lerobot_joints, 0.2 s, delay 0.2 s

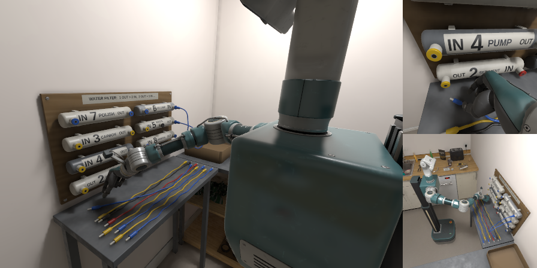R joints 84 24 -106 79 43 -42 115, 697 31 66, 16 51 -84, 93 -35 -3, 11, tips 15 28 125, 15 65 126, 6 44 75, -10 40 66, -22 39 60. Torso joints 693. Base. Camera 10 314 505, 58 -77 -27, -79 -61 5
{"j1.pos": 83.7, "j2.pos": 23.6, "j3.pos": -105.8, "j4.pos": 79.1, "j5.pos": 42.8, "j6.pos": -42.1, "j7.pos": 115.4, "grip.pos": 11, "thumb_x.pos": 14.8, "thumb_y.pos": 28.2, "thumb_z.pos": 124.6, "index_x.pos": 15.1, "index_y.pos": 64.7, "index_z.pos": 125.6, "middle_x.pos": 6.1, "middle_y.pos": 43.8, "middle_z.pos": 74.7, "ring_x.pos": -10.2, "ring_y.pos": 40.1, "ring_z.pos": 65.9, "little_x.pos": -21.6, "little_y.pos": 38.7, "little_z.pos": 59.9, "t1.pos": 692.7, "forward.pos": 0.0, "left.pos": 0.0, "turn_left.pos": 0.0}

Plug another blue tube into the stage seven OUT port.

{"j1.pos": 79.8, "j2.pos": 17.5, "j3.pos": -105.8, "j4.pos": 72.9, "j5.pos": 37.6, "j6.pos": -44.1, "j7.pos": 121.8, "grip.pos": 12, "thumb_x.pos": 14.8, "thumb_y.pos": 28.8, "thumb_z.pos": 124.7, "index_x.pos": 14.5, "index_y.pos": 64.5, "index_z.pos": 125.5, "middle_x.pos": 5.8, "middle_y.pos": 43.1, "middle_z.pos": 74.3, "ring_x.pos": -10.3, "ring_y.pos": 40.1, "ring_z.pos": 65.9, "little_x.pos": -21.3, "little_y.pos": 38.8, "little_z.pos": 59.9, "t1.pos": 693.1, "forward.pos": 0.0, "left.pos": -0.1, "turn_left.pos": 0.0}
